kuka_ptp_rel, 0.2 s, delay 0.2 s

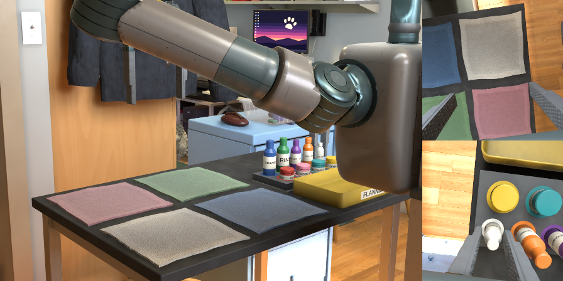R joints 98 59 -107 111 -90 79 -127, 551 -351 814, 0 0 -100, 3 100 0, 38. L joints 136 59 -112 116 118 -97 54, 473 339 1074, 0 0 -100, 0 100 0, 128. Torso joints 595. Base. Camera -639 1108 1274, 75 -63 -22, -64 -77 1

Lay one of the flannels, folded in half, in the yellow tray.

R: PTP_REL {A1 1.85, A2 0.27, A3 1.09, A4 0.28, A5 1.79, A6 2.20, A7 -0.19}
L: PTP_REL {A1 -1.13, A2 -0.59, A3 0.41, A4 0.66, A5 -0.39, A6 0.96, A7 -2.10}
L: GRIP(122.0)
